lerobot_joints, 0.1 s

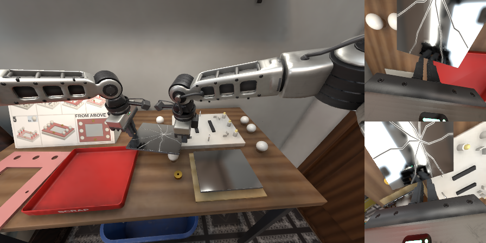R joints 109 5 -109 86 -81 73 -9, 466 33 859, 20 -2 -98, 98 -5 20, 11. L joints 113 52 -114 106 92 -73 -41, 474 242 861, 20 0 -98, -98 5 -20, 10. Torso joints 287. Base. Head 6 36. Camera 128 9 1177, 81 8 -58, 10 -100 0
{"right_j1.pos": 109.2, "right_j2.pos": 5.0, "right_j3.pos": -109.3, "right_j4.pos": 86.1, "right_j5.pos": -80.8, "right_j6.pos": 73.0, "right_j7.pos": -9.0, "right_grip.pos": 10, "left_j1.pos": 112.6, "left_j2.pos": 52.4, "left_j3.pos": -114.2, "left_j4.pos": 106.0, "left_j5.pos": 92.5, "left_j6.pos": -73.5, "left_j7.pos": -40.9, "left_grip.pos": 9, "t1.pos": 287.3, "forward.pos": 0.0, "left.pos": 0.0, "turn_left.pos": 0.0, "pan.pos": 5.7, "tilt.pos": 35.5}

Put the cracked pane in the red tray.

{"right_j1.pos": 110.0, "right_j2.pos": -1.8, "right_j3.pos": -107.3, "right_j4.pos": 86.9, "right_j5.pos": -80.1, "right_j6.pos": 72.5, "right_j7.pos": 0.9, "right_grip.pos": 9, "left_j1.pos": 115.0, "left_j2.pos": 61.8, "left_j3.pos": -115.5, "left_j4.pos": 112.0, "left_j5.pos": 92.6, "left_j6.pos": -73.7, "left_j7.pos": -47.7, "left_grip.pos": 9, "t1.pos": 288.2, "forward.pos": 0.0, "left.pos": 0.0, "turn_left.pos": 0.0, "pan.pos": 5.7, "tilt.pos": 35.5}
